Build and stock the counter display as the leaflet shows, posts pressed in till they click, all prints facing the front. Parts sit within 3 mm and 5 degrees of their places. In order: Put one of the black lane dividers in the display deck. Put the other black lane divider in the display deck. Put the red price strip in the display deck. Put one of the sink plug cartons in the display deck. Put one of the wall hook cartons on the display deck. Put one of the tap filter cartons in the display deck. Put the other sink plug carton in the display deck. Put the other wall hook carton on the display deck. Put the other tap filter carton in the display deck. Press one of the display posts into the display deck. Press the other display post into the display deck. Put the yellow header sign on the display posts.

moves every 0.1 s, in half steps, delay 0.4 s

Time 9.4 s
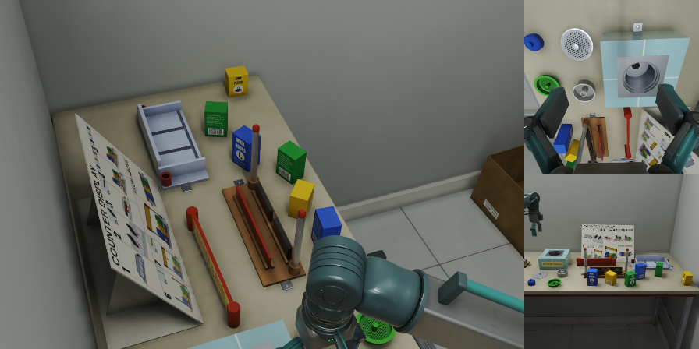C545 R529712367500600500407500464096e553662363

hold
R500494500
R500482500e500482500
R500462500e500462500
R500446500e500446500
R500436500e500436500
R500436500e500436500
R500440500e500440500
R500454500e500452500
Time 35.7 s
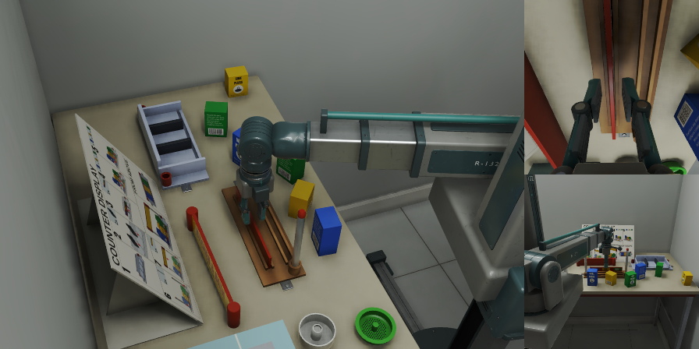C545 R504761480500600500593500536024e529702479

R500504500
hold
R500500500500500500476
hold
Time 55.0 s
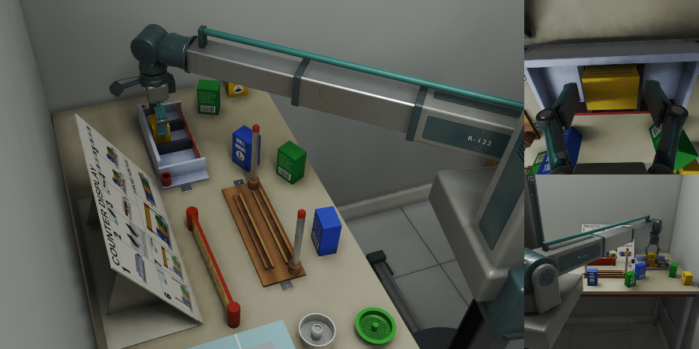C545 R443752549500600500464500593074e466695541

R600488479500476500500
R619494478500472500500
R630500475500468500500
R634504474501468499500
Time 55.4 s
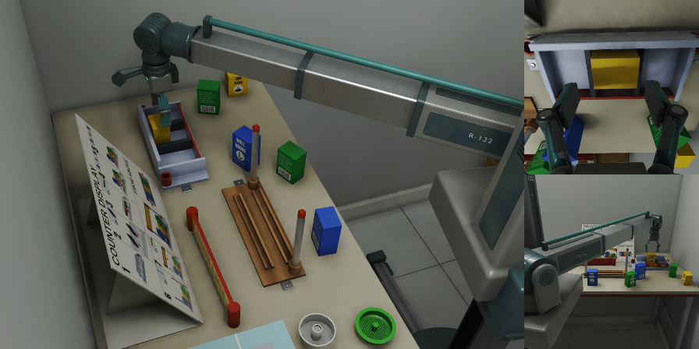C545 R446744549500600500462500592074e470688540

R634506474501468499500
R632508474500468497500
R619508478499470499500
R602510481499474499500
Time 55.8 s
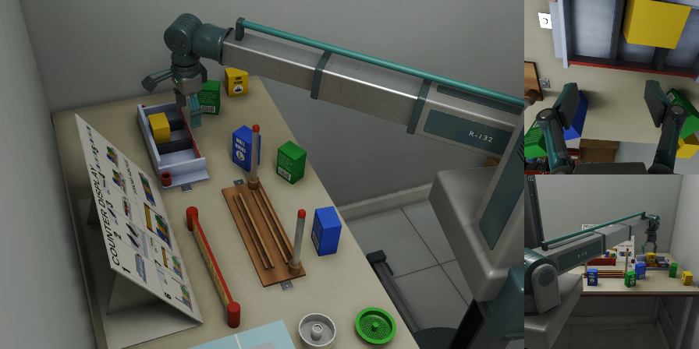C545 R465743545499600500448500585074e489687536

R574508486500482500500
R550508490500488500500
hold
R510504499
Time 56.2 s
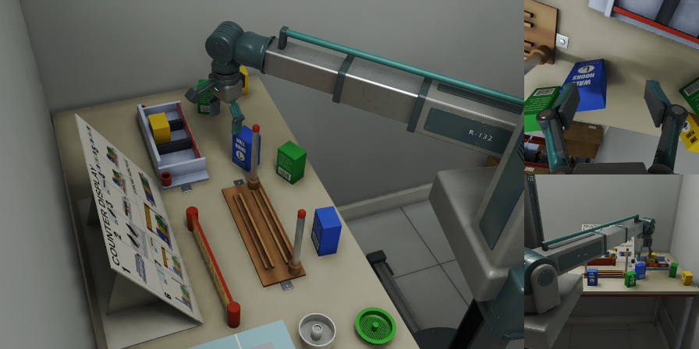C545 R488744541500600500432500573074e511688531

hold
hold
hold
R500516500
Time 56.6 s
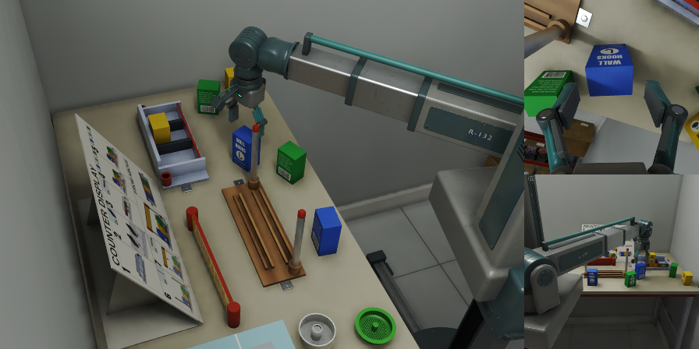C545 R498745539499600500426499567074e522689529

R500534500
R500548500
R500550500
R499538499
R500524500
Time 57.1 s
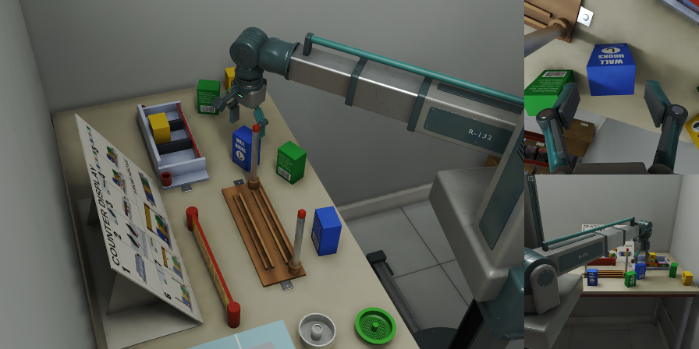C545 R499746539500600500426500567074e522690529

R500510500
R500504500
hold
R500500500500500500481
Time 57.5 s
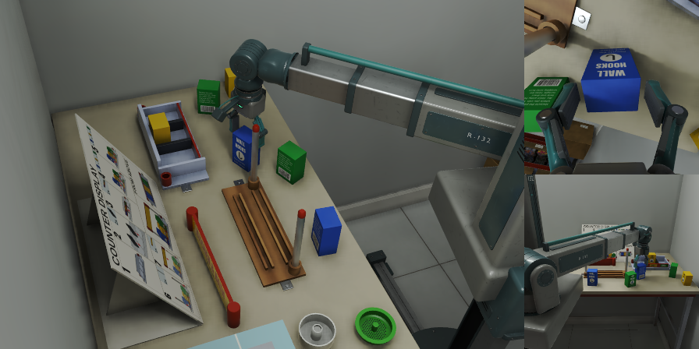C545 R499754539500600500426500567074e522697529

R500500500
hold
hold
hold
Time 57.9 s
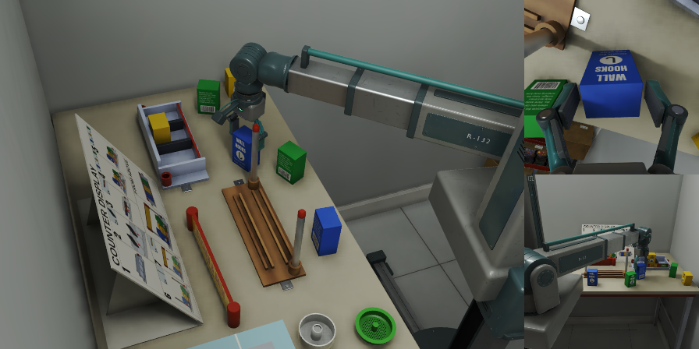C545 R499756539500600500426500567074e522698529

hold
hold
hold
R500488500
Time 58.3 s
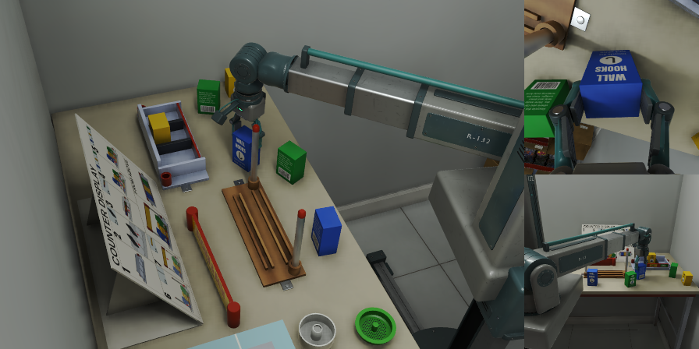C545 R499755539500600500426500567057e522698529

R499476499
R496464499500492500500
R490462499500482500500
R479460499500464500500
R467462496500446500500
R453462493500426500500
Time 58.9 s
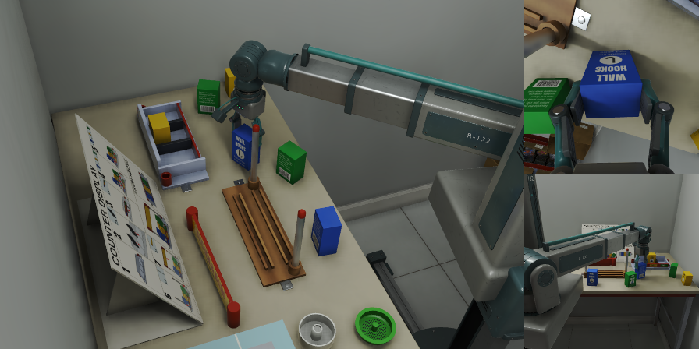C545 R499753539500600500426500567057e522697529

R446464491500412500500
R441466491500402500500
R441470491500400500500
R441474491500398500500
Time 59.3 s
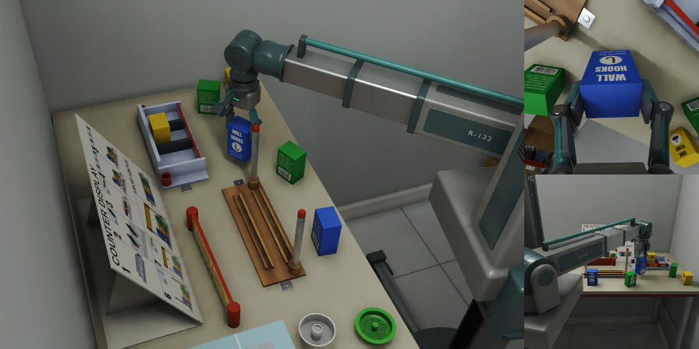C545 R495746538500600500412500548057e519691529

R441480491500398500500
R439486493500398500500
R438492491500400500500
R441494491500400500500
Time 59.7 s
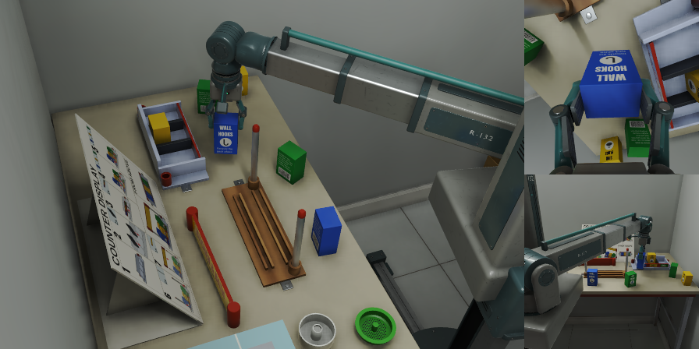C545 R485741537500600500400500493057e509686528

R441498491500400500500
R441500491500398500500
R438502491500398500500
R439504490500398500500
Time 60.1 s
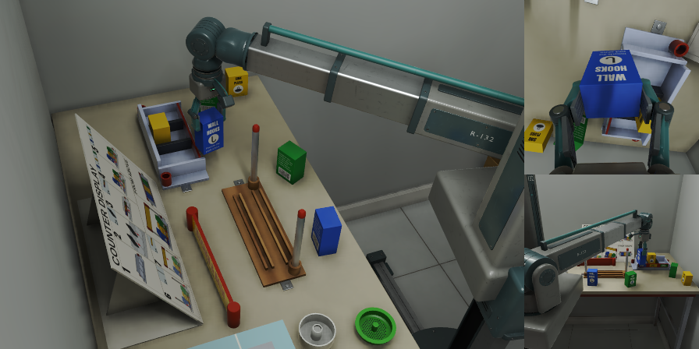C545 R474738535500600500422500437057e499683527

R441504491500402500500
R448506493500410500500
R455506494501422501500
R467506496500442503500
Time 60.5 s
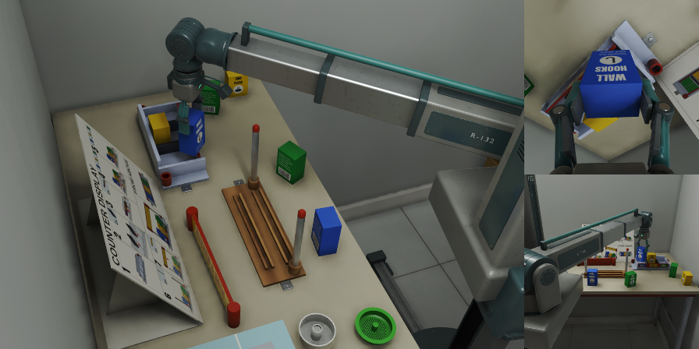C545 R464738533500600500472500404057e489683526

R479504496499462501500
R490502499500480500500
R496502499
hold
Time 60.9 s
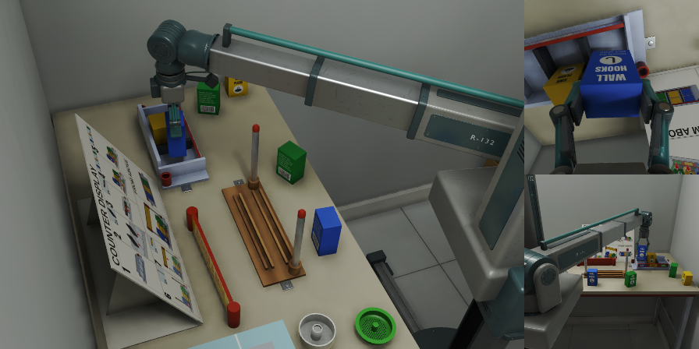C545 R455739532500600500524500403057e479684525

R500500500
hold
R497500500
R489506497
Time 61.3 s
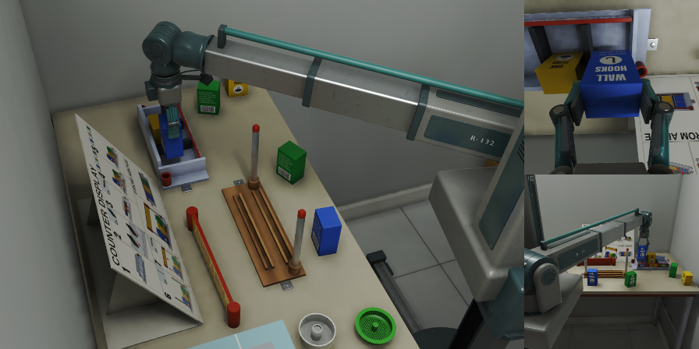C545 R453740532500600500536500407057e477684525

R482514493
R482528493
R490538496
R497542500
R500538500
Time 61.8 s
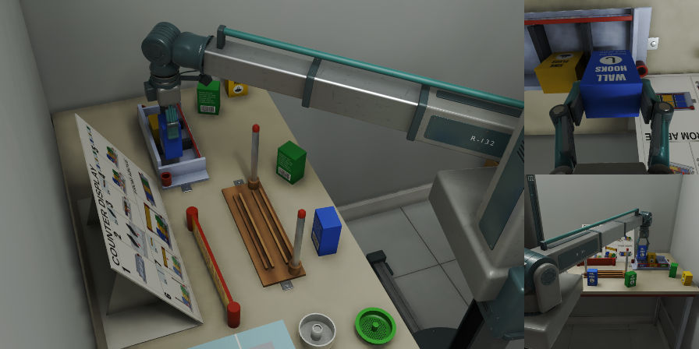C545 R452740532500600500536500407057e476685525

R500528500
R500516500
R500508500
hold
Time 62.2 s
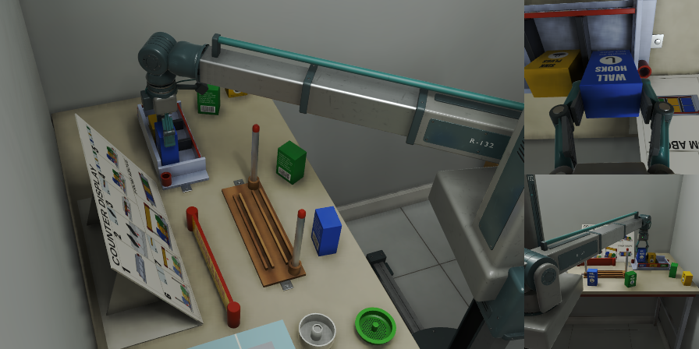C545 R450747531500600500536500407057e474690524

hold
hold
R500500500499500499508
hold
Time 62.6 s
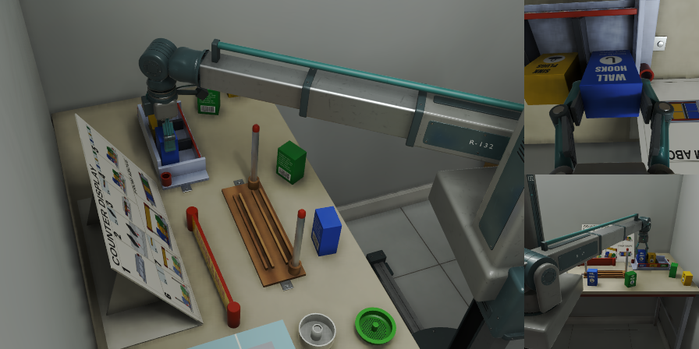C545 R450750531500600500536500407057e474693524

hold
hold
hold
hold
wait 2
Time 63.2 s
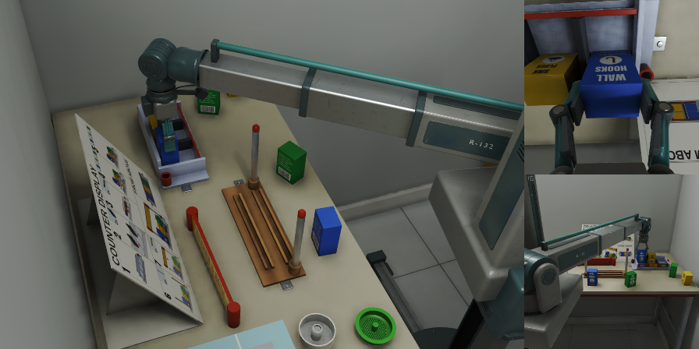C545 R450750531500600500536500407057e474693524

R500484500500500500509
R500468500
R500452500
R501448501500502500500
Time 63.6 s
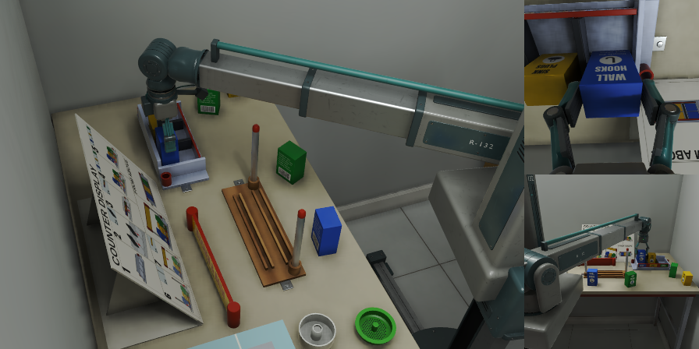C545 R450750531500600500536500407065e474693524

R503454508500508500500
R507464518500518500500
R513476535500534500500
R520486554500552500500
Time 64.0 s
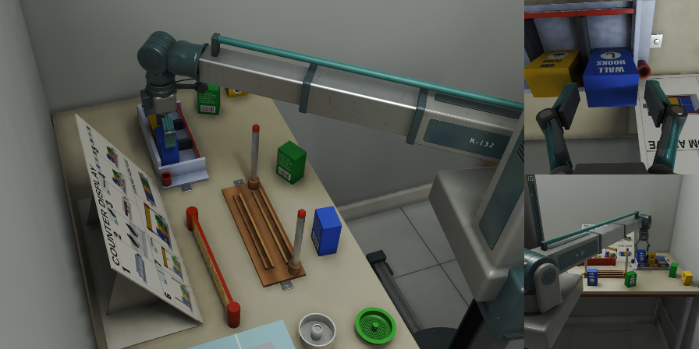C545 R450744531500600500536500407074e474689524

R527496575500572500500
R532502592500586500500
R535508601500596500500
R538514603500598500500
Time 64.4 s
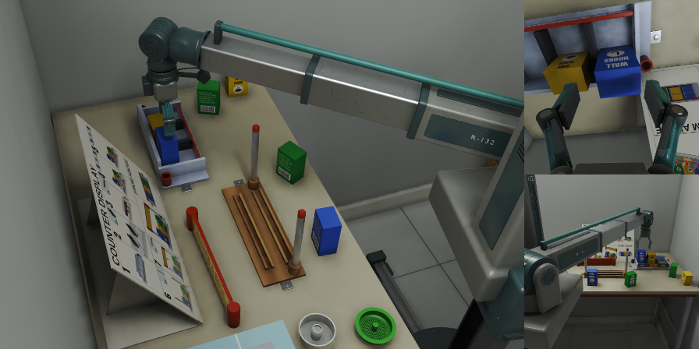C545 R451738535500600500523500403074e475683527

R536518602500598500500
R536520602501598499500
R536522602501598499500
R536522602501600499500
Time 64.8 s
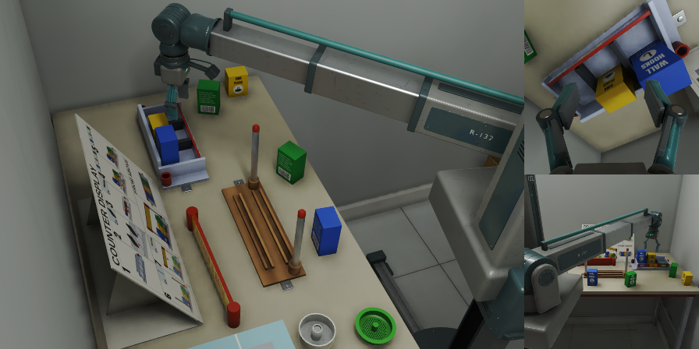C545 R457739550500600499472499404074e479683539

R536524602500598500500
R538524601501596501500
R534522591501588501500
R529520578500576500500
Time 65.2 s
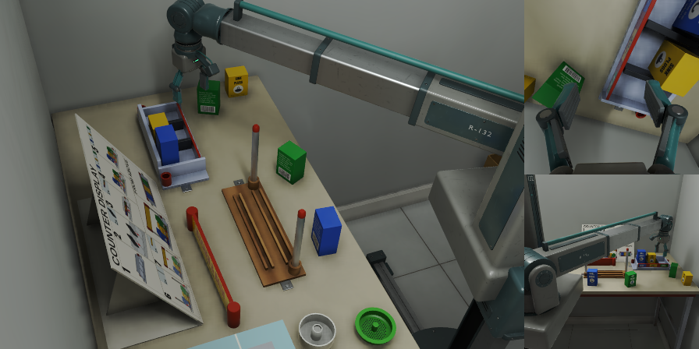C545 R463742568500600500424500435074e484686555

R520516557500556500500
R514514537500536500500
R507508518501520499500
hold
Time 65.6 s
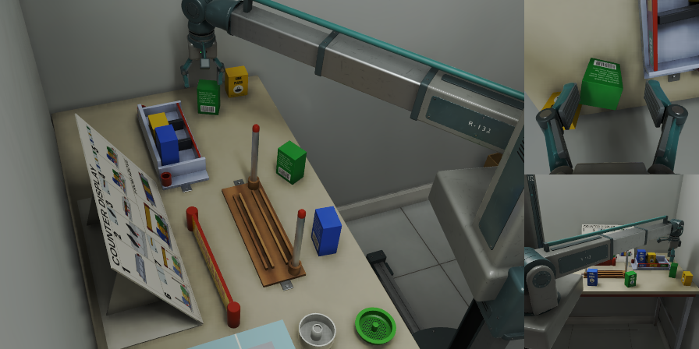C545 R469746585500600500401500486074e490690570

hold
hold
R500518500500498500500
R499534501
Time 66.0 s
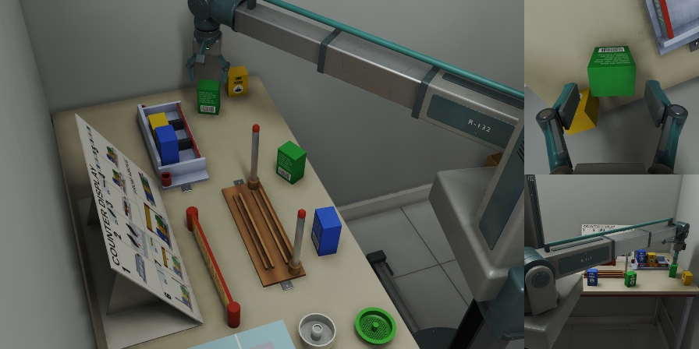C545 R471748591500600500400500508074e492692578

R499550501
R499550501
R500538500
R500524500
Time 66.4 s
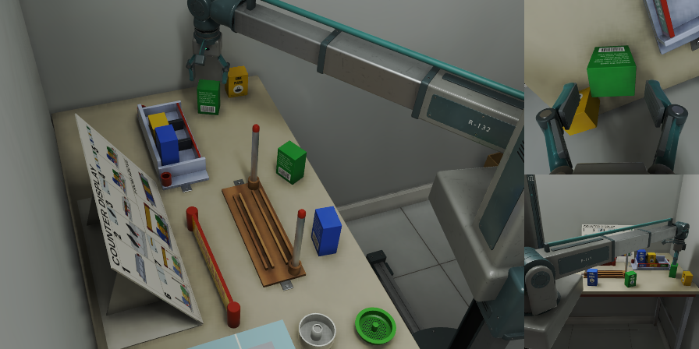C545 R471750591500600500400500508074e492692578

hold
hold
hold
R500500500500500500481
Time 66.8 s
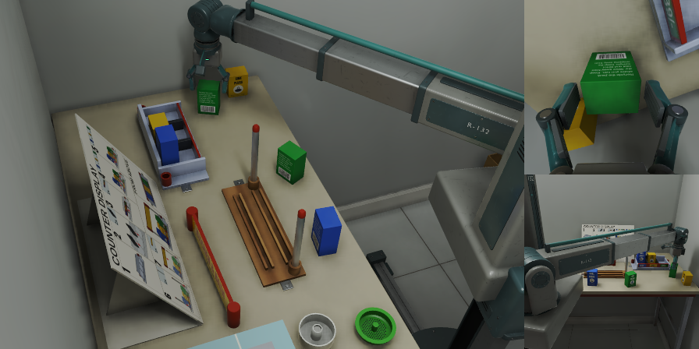C545 R471757591500600500400500508074e492699578

hold
hold
hold
hold
hold
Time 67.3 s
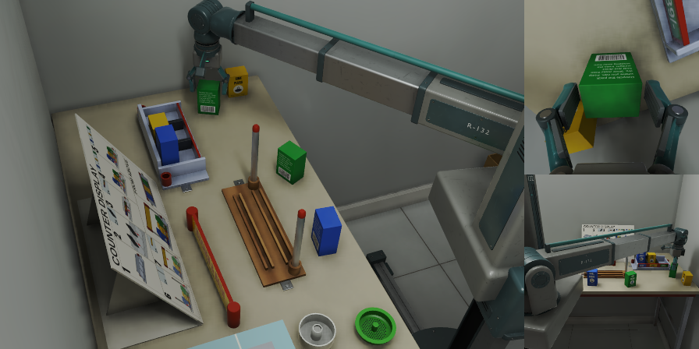C545 R471758591500600500400500508074e492701578

hold
hold
R500484500
R499466499
R493448496500506500500
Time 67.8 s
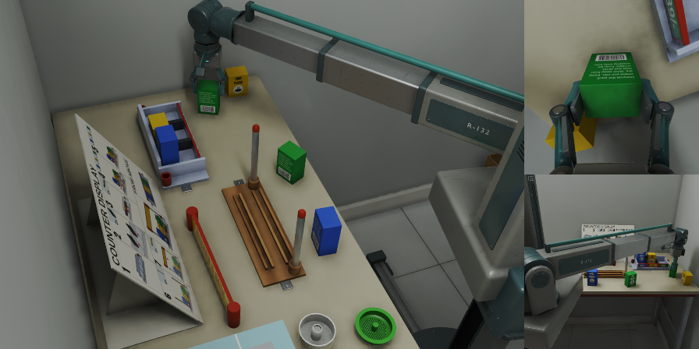C545 R471758591500600500400500508057e492701578

R487438490500514500500
R472434480500528500500
R458438472500542500500
R442448462500558500500
R432462454500568500500
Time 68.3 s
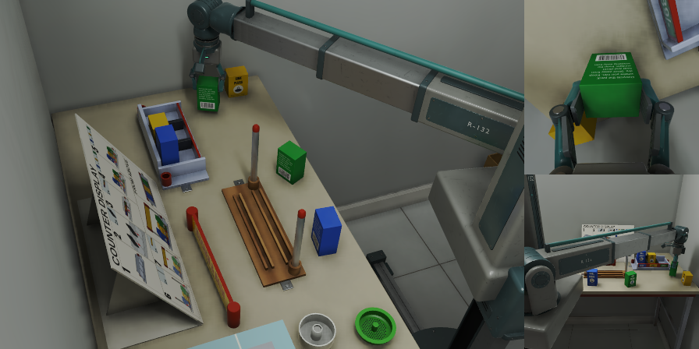C545 R471754591500600500400500508057e492697578

R424478449500574500500
R422488447500578500500
R421496446500578500500
R424502449500576500500
